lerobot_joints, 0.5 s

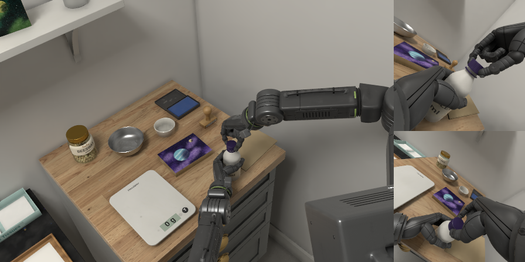R joints 116 64 -122 103 79 -47 46, 565 -296 139, -1 13 -99, 100 2 -1, 13, tips 13 22 104, 13 58 105, 6 37 54, -8 34 48, -18 34 44. L joints 50 -18 -68 43 49 4 78, 561 -317 72, -4 -100 -9, -100 5 -1, 24, tips 10 -25 104, 21 -65 107, 2 -58 108, -11 -63 102, -24 -75 92. Torso joints 717. Camera 54 231 923, 56 -44 -70, -68 -73 -8
{"right_j1.pos": 116.0, "right_j2.pos": 63.8, "right_j3.pos": -121.6, "right_j4.pos": 103.1, "right_j5.pos": 79.4, "right_j6.pos": -47.0, "right_j7.pos": 46.0, "right_grip.pos": 16, "right_thumb_x.pos": 13.3, "right_thumb_y.pos": 21.8, "right_thumb_z.pos": 104.2, "right_index_x.pos": 12.7, "right_index_y.pos": 57.7, "right_index_z.pos": 105.1, "right_middle_x.pos": 5.5, "right_middle_y.pos": 36.9, "right_middle_z.pos": 54.1, "right_ring_x.pos": -8.3, "right_ring_y.pos": 34.1, "right_ring_z.pos": 48.5, "right_little_x.pos": -18.1, "right_little_y.pos": 34.1, "right_little_z.pos": 44.0, "left_j1.pos": 50.2, "left_j2.pos": -17.7, "left_j3.pos": -67.7, "left_j4.pos": 42.9, "left_j5.pos": 48.9, "left_j6.pos": 3.6, "left_j7.pos": 77.8, "left_grip.pos": 30, "left_thumb_x.pos": 9.9, "left_thumb_y.pos": -24.5, "left_thumb_z.pos": 103.9, "left_index_x.pos": 21.0, "left_index_y.pos": -65.4, "left_index_z.pos": 106.6, "left_middle_x.pos": 2.2, "left_middle_y.pos": -57.5, "left_middle_z.pos": 108.2, "left_ring_x.pos": -10.6, "left_ring_y.pos": -62.8, "left_ring_z.pos": 102.1, "left_little_x.pos": -23.7, "left_little_y.pos": -74.6, "left_little_z.pos": 91.9, "t1.pos": 716.6}

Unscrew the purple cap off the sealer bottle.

{"right_j1.pos": 102.5, "right_j2.pos": 59.6, "right_j3.pos": -107.2, "right_j4.pos": 79.9, "right_j5.pos": 125.6, "right_j6.pos": -57.9, "right_j7.pos": -36.8, "right_grip.pos": 1, "right_thumb_x.pos": 14.3, "right_thumb_y.pos": 41.7, "right_thumb_z.pos": 98.2, "right_index_x.pos": 15.9, "right_index_y.pos": 36.9, "right_index_z.pos": 98.2, "right_middle_x.pos": 5.5, "right_middle_y.pos": 38.0, "right_middle_z.pos": 53.1, "right_ring_x.pos": -8.3, "right_ring_y.pos": 34.4, "right_ring_z.pos": 48.2, "right_little_x.pos": -17.9, "right_little_y.pos": 34.3, "right_little_z.pos": 43.1, "left_j1.pos": 50.5, "left_j2.pos": -17.7, "left_j3.pos": -68.8, "left_j4.pos": 42.3, "left_j5.pos": 49.3, "left_j6.pos": 4.4, "left_j7.pos": 78.6, "left_grip.pos": 12, "left_thumb_x.pos": 7.3, "left_thumb_y.pos": -66.5, "left_thumb_z.pos": 82.3, "left_index_x.pos": 19.1, "left_index_y.pos": -49.0, "left_index_z.pos": 104.7, "left_middle_x.pos": 2.9, "left_middle_y.pos": -44.8, "left_middle_z.pos": 104.5, "left_ring_x.pos": -10.1, "left_ring_y.pos": -54.6, "left_ring_z.pos": 100.2, "left_little_x.pos": -22.9, "left_little_y.pos": -65.9, "left_little_z.pos": 93.8, "t1.pos": 715.9}
